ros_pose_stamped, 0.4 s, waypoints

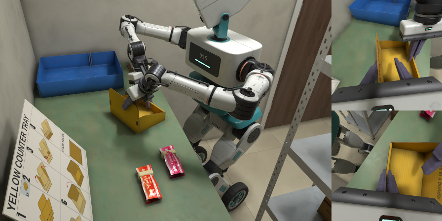R 391 -66 28, -4 31 -95, 99 13 0, 6. L 507 -19 101, 6 -62 -79, -99 -13 3, 56. Base. Camera 949 835 748, -48 -66 -58, -82 57 3
right_pose: {position: {x: 0.3911, y: -0.0656, z: 0.0279}, orientation: {x: -0.651, y: -0.742, z: -0.105, w: 0.119}}
right_gripper: {position: 0.0056}
left_pose: {position: {x: 0.5072, y: -0.0187, z: 0.1013}, orientation: {x: 0.714, y: -0.619, z: 0.237, w: 0.225}}
left_gripper: {position: 0.0564}
base: {forward: 0.0000, left: 0.0000, turn_left: 0.000}

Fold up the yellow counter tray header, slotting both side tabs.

right_pose: {position: {x: 0.3919, y: -0.0658, z: 0.0271}, orientation: {x: -0.652, y: -0.742, z: -0.104, w: 0.116}}
right_gripper: {position: 0.0000}
left_pose: {position: {x: 0.5163, y: -0.0183, z: 0.1350}, orientation: {x: 0.714, y: -0.620, z: 0.233, w: 0.228}}
left_gripper: {position: 0.0558}
base: {forward: 0.0000, left: 0.0001, turn_left: 0.000}
